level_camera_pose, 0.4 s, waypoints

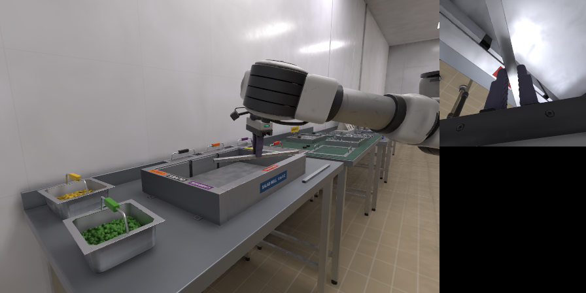R 129 161 772, -3 99 11, -28 -12 95, 15. Base. Camera 312, 0 17 98, 100 2 0
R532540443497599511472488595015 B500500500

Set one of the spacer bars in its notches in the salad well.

R530540468503600509518491598000
